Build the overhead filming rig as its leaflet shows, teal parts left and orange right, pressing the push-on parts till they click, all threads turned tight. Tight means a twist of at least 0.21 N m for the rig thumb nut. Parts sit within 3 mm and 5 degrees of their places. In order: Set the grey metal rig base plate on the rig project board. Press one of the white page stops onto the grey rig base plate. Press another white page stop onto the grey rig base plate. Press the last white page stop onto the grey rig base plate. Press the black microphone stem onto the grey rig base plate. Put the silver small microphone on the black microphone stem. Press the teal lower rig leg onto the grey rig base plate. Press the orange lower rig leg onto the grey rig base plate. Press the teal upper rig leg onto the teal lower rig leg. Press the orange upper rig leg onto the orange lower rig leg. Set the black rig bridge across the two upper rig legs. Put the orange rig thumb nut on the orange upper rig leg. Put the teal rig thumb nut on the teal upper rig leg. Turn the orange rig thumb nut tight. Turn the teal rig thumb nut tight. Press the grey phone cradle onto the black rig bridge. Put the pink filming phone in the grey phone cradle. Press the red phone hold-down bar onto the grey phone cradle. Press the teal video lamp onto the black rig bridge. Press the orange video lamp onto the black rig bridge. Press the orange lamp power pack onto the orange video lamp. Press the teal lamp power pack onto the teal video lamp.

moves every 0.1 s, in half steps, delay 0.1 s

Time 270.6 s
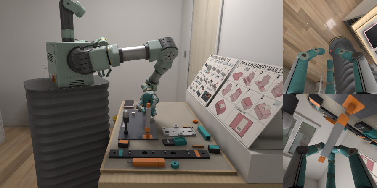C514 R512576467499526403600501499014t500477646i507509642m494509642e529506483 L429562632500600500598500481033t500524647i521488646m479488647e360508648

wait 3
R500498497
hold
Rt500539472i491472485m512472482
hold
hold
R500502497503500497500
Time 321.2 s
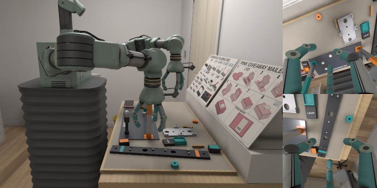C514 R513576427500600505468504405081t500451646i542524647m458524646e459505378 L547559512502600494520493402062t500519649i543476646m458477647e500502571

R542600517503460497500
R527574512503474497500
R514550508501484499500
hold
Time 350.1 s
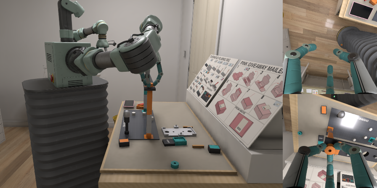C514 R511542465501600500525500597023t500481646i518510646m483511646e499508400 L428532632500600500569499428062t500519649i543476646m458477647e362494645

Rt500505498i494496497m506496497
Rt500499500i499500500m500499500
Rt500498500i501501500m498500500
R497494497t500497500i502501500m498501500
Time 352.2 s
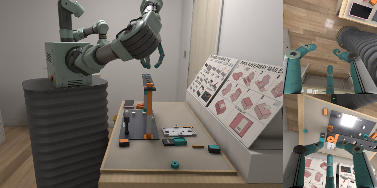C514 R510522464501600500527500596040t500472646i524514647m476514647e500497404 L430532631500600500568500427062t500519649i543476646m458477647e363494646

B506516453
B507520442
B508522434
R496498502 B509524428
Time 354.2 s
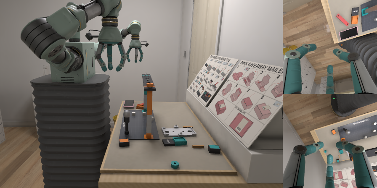C514 R472523442500600499572500569040t500472646i524514647m476514647e431497396 L489532627500600500521499402062t500519649i543476646m458477647e440494673

R540546477500516500500
R560570468500522500500
R576588459500528500500
R586598454500530500500
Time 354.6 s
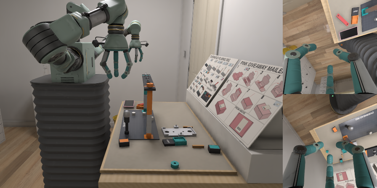C514 R479531438500600500578501562040t500472646i524514647m476514647e432501395 L489532627500600500521499402062t500519649i543476646m458477647e440494673

R590604452500532497500
R591606451500534497500
R591606451500534497500
R591606451499534499500
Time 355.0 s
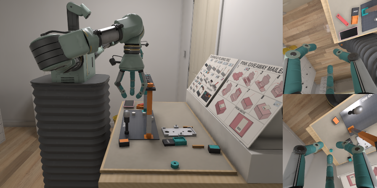C514 R495548430500600500588500547040t500472646i524514647m476514647e436507395 L489532627500600500521500402062t500519649i543476646m458477647e440494673

R591606451499534499500
R593606452499534499500e554520518
R594606451500534497500e563520523
R594604451500534497500
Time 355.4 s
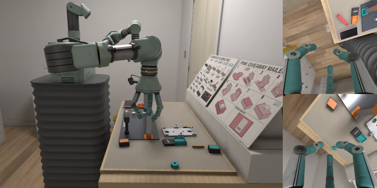C514 R510566422499600500596501529040t500472646i524514647m476514647e443511397 L489532627500600500521500402062t500519649i543476646m458477647e440494673

R594604451500534497500
R592604454500532497500
R580600460499528499500
R567590466499524499500
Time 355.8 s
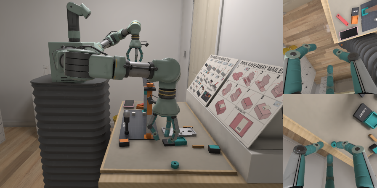C514 R526584414499600500599501510040t500472646i524514647m476514647e455516402 L489532627500600500521500402062t500519649i543476646m458477647e440494673

R544570478499516499500
R526546486500510497500
R510524495
hold
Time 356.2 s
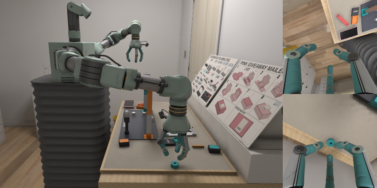C514 R533595410499600500600501501040t500472646i524514647m476514647e464522407 L490532627500600500521500402062t500519649i543476646m458477647e440494673

hold
hold
hold
R499502501
R499508501
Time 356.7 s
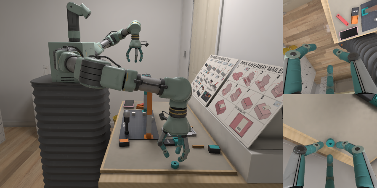C514 R533596410500600500600500501040t500472646i524514647m476514647e464523407 L489532627500600500521499402062t500519649i543476646m458477647e440494673

R500518503
R500526503
R501532501
R499534501
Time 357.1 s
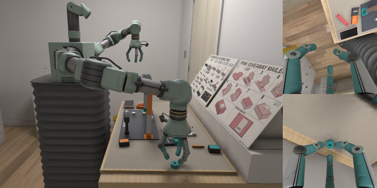C514 R534599410500600500600500501040t500472646i524514647m476514647e465524408 L489532627500600500521500402062t500519649i543476646m458477647e440494673

R499530501
R499522501
hold
R497502500499500499500
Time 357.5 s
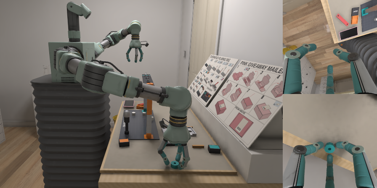C514 R534604410500600500600500501040t500472646i524514647m476514647e465527408 L489532627500600500521500402062t500519649i543476646m458477647e440494673

R497498500
hold
hold
Rt500504500i497498500m504498500
Ri496497500
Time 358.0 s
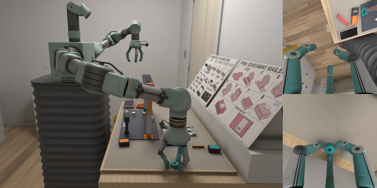C514 R534605410500600499600500501040t500472646i524514647m476514647e465527408 L489532627500600500521500402062t500519649i543476646m458477647e440494673

Rt500505500m504498500
Rt500505500i496498500m504497500
Rt500504500i496498500m504497500
Rt500505500i496498500m504497500
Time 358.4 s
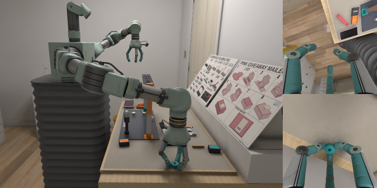C514 R534605410500600499600500501030t500478646i520511647m480512647e465527408 L489532627500600500521500402062t500519649i543476646m458477647e440494673

Rt500499500i499500500m505498500
Rt500503499i495497498m505498498
Rt500508497i490494495m510495495
Rt500510496i487493494m511494494
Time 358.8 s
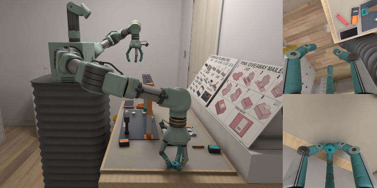C514 R534605410500600499600500501026t500479647i519511647m482510647e465527408 L489532627500600500521499402062t500519649i543476646m458477647e440494673

Rt500508496i490495495m508495495
Rt500507497
hold
Ri492494496
